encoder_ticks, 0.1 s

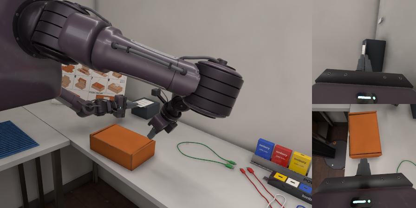R joints 61 64 -79 105 -59 10 32, 433 -177 942, -1 53 -85, 100 7 3, 0. L joints 34 23 -70 49 33 6 -30, 716 168 879, 97 -24 -10, -10 0 -99, 0. Torso joints 820. Base. Camera -207 -679 1387, 74 57 -37, 63 -77 8
2742,2777,1147,3243,1377,2160,2416,0,2434,2308,1257,2602,2424,2112,1709,0,820,0,0,2048

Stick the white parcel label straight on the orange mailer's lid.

2742,2778,1147,3246,1377,2159,2417,3,2430,2354,1256,2687,2416,2071,1698,0,820,0,0,2048
